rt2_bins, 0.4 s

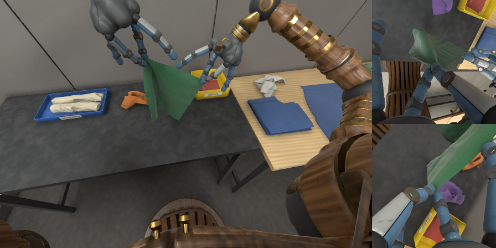R 590 -173 277, 2 54 -84, 100 -7 -3, 0, tips 0 -11 182, 116 0 177, 0 7 182, -115 0 177. L 583 48 388, 0 -34 -94, 87 -47 17, 0, tips 0 4 181, 116 0 177, 0 -11 183, -115 0 177. Base. Head -10 54. Camera 109 -13 648, 58 -10 -81, -17 -99 0

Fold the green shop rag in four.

0 135 89 135 95 130 125 255 128 128 128 128 128 128 128 128 128 128 128 128 137 97 109 144 133 156 255 128 128 128 128 128 128 128 128 128 128 128 128 128 128 128 128 128
